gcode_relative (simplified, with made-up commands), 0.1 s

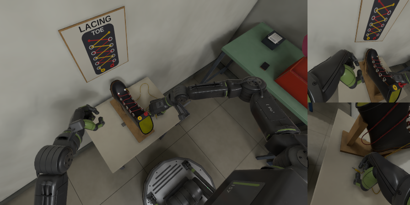R 487 -103 -4, -1 0 -100, 44 90 0, 6, tips 18 32 107, 18 62 108, 6 44 74, -10 40 66, -21 39 59. L 555 144 239, -7 -71 -70, -100 1 9, 5, tips 18 -32 107, 18 -61 108, 6 -43 74, -10 -40 66, -22 -39 59. Base. Camera 314 154 800, 27 -34 -90, -62 -78 11

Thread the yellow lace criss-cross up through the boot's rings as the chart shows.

T1 G91 G1 X0.0 Y0.0 Z0.0 A0.0 B0.0 C0.0 S0.4
T1 M100 (index) 1.0 -1.4 -0.9
T2 G91 G1 X0.0 Y0.0 Z0.0 A0.0 B0.0 C0.0 S5.2
